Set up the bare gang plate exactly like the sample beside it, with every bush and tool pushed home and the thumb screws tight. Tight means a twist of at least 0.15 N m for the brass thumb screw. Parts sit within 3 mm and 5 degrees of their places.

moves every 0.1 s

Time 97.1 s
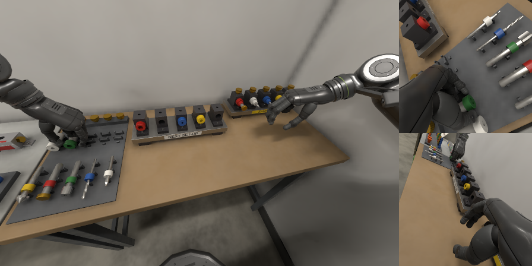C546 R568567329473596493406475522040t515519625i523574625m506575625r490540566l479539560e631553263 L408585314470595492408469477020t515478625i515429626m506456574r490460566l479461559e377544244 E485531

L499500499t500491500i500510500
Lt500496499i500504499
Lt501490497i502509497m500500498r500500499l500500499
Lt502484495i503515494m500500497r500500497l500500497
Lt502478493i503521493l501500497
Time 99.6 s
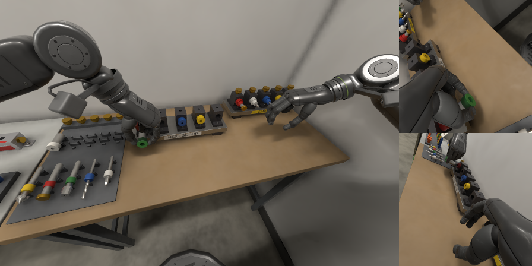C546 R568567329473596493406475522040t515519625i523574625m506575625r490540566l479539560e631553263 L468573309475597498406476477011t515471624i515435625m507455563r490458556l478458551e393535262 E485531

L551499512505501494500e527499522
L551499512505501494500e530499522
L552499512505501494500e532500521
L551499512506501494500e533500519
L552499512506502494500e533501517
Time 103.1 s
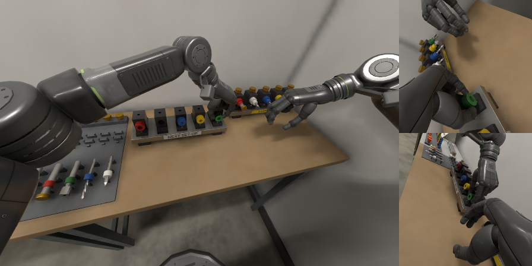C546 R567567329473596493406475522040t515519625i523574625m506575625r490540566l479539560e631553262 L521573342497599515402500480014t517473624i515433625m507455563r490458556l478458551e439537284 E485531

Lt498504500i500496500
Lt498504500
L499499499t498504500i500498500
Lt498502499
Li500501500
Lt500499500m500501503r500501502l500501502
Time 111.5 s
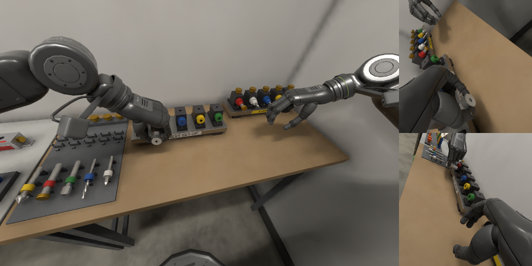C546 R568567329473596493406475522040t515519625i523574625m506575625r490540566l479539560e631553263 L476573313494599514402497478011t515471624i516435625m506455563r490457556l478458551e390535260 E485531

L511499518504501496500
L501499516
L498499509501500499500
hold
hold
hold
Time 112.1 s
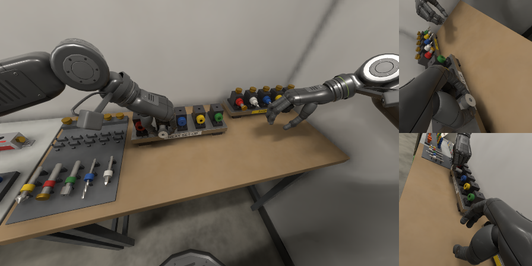C546 R568567329473596493406475522040t515519625i523574625m506575625r490540566l479539560e631553262 L477573318496599516402500479011t515471624i516435625m506455563r490457556l478458551e393537263 E485531

hold
L498499499502499500500
L498499500504498501500t503478493i502520493e498495497
L498499501504499501500
L498498501
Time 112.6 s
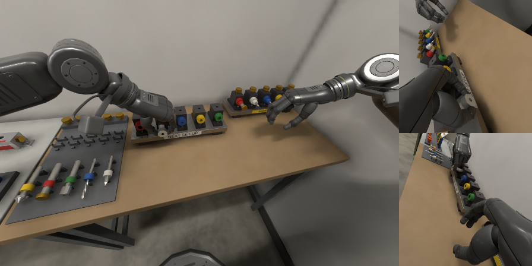C547 R568567329473596493406475522040t515519625i523574625m506575625r490540566l479539560e631553262 L477573319495598520403500477011t516471624i515435625m506455563r490457556l478458551e392536262 E485531

L498499502501499500500
L498499503
hold
hold
hold
L499499497
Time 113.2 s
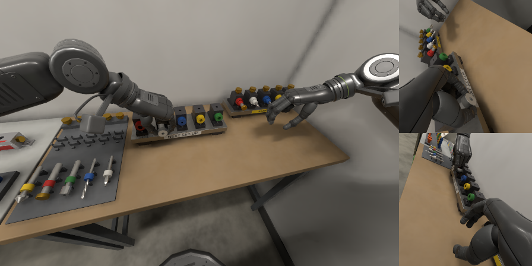C546 R568567329473596493406475522040t515519625i523574625m506575625r490540566l479539560e631553263 L477573320495598520403500477010t518471624i515435625m506455563r490457556l478458551e392536262 E485531

L500499494t499479493i504521493
L500498494
hold
hold
hold
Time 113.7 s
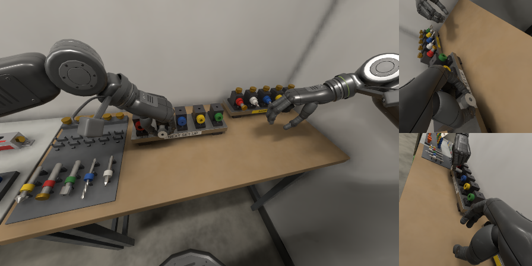C547 R568567329473596493406475522040t515519625i523574625m506575625r490540566l479539560e631553262 L477573318495598521403500476010t515470624i517435625m506455563r490457556l478458551e392536262 E485531

L500499499503501501500
L500499499505502501500
L499498500504502501500
L498498501
L499499502501500500500
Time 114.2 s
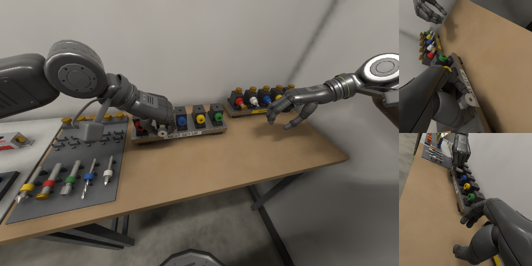C547 R568567329473596493406475522040t515519625i523574625m506575625r490540566l479539560e631553262 L477573319494596526402499479010t515470624i517435625m506455563r490457556l478458551e392536261 E485531

L499499503
hold
hold
hold
L499499497
L500499494
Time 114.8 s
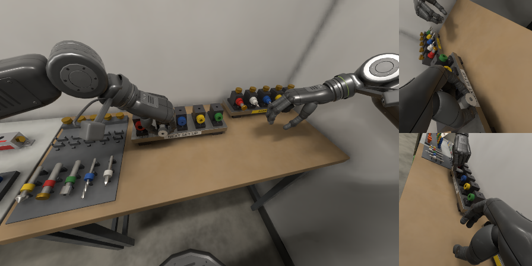C546 R568567329473596493406475522040t515519625i523574625m506575625r490540566l479539560e631553263 L477573320494596526402500479010t515470624i517435625m506455563r490457556l478458551e392536261 E485531

Lt503480493i502522492
L500498496
hold
hold
L498498501500499500500
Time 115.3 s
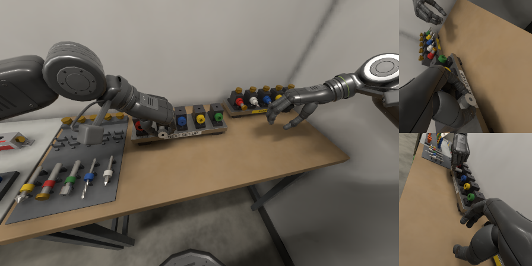C547 R568567329473596493406475522040t515519625i523574625m506575625r490540566l479539560e631553262 L477573318494596526402500479010t516471624i516435625m506455563r490457556l478458551e391536261 E485531

L497498502501498500500
L497499502501498500500
L498499503
hold
hold
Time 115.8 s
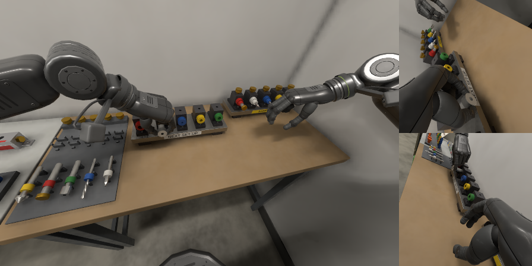C546 R568567329473596493406475522040t515519625i523574625m506575625r490540566l479539560e631553263 L476573320493596526403500476010t518470624i516435625m506455563r490457556l478458551e391536261 E485531

hold
L499499497t499480493
L500499493
Le499497498
hold
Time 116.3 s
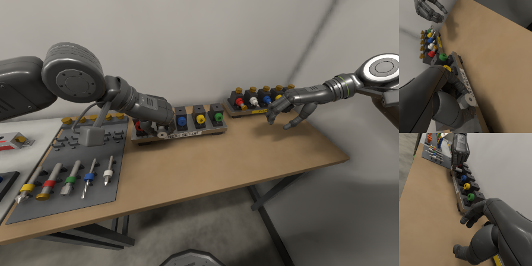C546 R568567329473596493406475522040t515519625i523574625m506575625r490540566l479539560e631553263 L476573318493596527403500476010t515470624i516435625m506455563r490457556l478458551e391536260 E485531

L500498498
hold
hold
L500499500500502500500
L500499502499503500500
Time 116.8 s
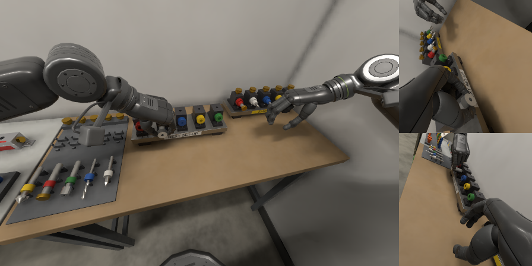C546 R568567329473596493406475522040t515519625i523574625m506575625r490540566l479539560e631553263 L477574319494596526402500478010t515470624i516435625m506455563r490457556l478458551e391536261 E485531

L499499504499502500500
L499498504
hold
hold
hold
L497499506
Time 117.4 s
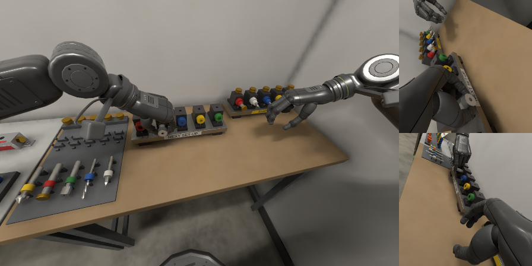C546 R568567329473596493406475522040t515519625i523574625m506575625r490540566l479539560e631553262 L477574320494596526402499479010t515471624i516435625m506455563r490457556l478458551e392536262 E485531

L495499514
L495499518
L495498517
L496498513
L497499509t501484496i502517495e504499503
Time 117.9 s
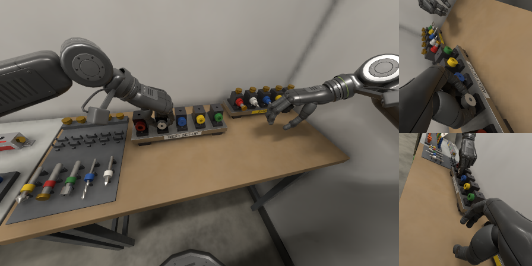C546 R568567329473596493406475522040t515519625i523574625m506575625r490540566l479539560e631553262 L474574329494597525402499479010t515471624i516435625m506455563r490457556l478458551e395538265 E485531

Lt500495499i500506499
L499499502501500500500t499500500i500499500
Lt499501500i500498500
Lt498501500i500498500
Lt498502500i500497500
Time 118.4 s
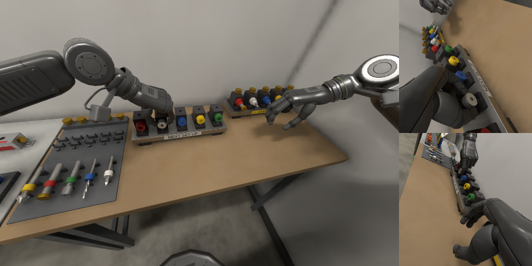C546 R568568329473596493406475522040t515519625i523574625m506575625r490540566l479539560e631553263 L474574330494597526402499479014t518473624i516433625m506455563r490457556l478458551e395538265 E485531

Lt498505500i500495500m500500502r500501501l500501501
Lt497506500i500494500m500501506r500501502l500500503
Lt496506500i499497500m500502507r500502506l500501504
Lm500501507r500501504l501502506
Lm500500506r500502504
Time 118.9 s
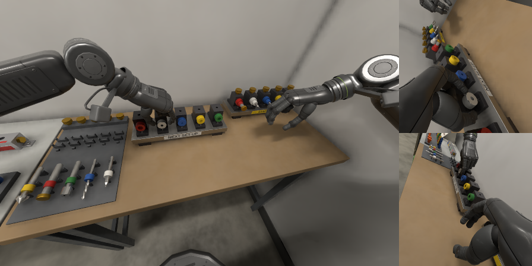C546 R568568329473596493406475522040t515519625i523574625m506575625r490540566l479539560e631553263 L474574330494596526402500479022t514480624i515428625m506457570r490459561l478459555e395538265 E485531

Lt500499500m500500502r500502503l500501502
Lm500500502r500501503l500500502
Lt501498500m500500502
Lr500500502
L499497498r500500502
L500489495l501501501
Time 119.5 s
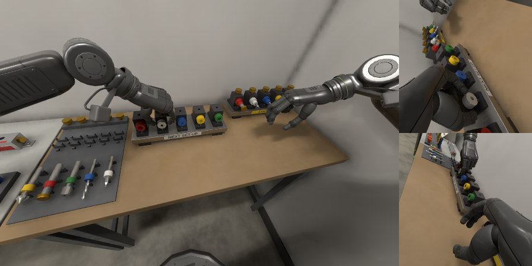C546 R568567329473596493406475522040t515519625i523574625m506575625r490540566l479539560e631553263 L474574330494596526402500479021t515479624i515427625m506457574r490461565l478460559e395538265 E485531

L498479492t500497500i500503500r500499501
L490474486i500504499
L480474479499500499500t501490498i501511498m500499498r500499498l500500498
L469481473496500499500t500499500i500502500m500499500r499500500l500500499e478496477
L462490468494500499500t501492498i501508498m500500499r500500499e474499471
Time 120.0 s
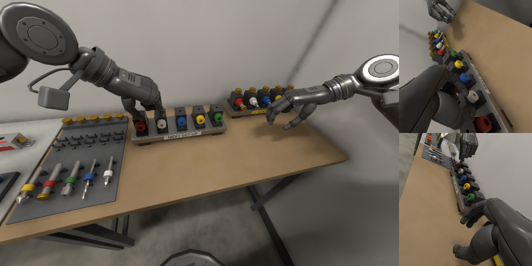C546 R568567329473596493406475522040t515519625i523574625m506575625r490540566l479539560e631553263 L466562322495597524402500479011t515472623i516435624m506456573r490460565l479461558e389534258 E485531

L460496466494500499500t500503501i500497501m500500501r500500501l500500501
L460498466493499498500m500500501
L460500466492499498500i499496501r500500501
L460500466493499499500
L460499466493500499500e481507464
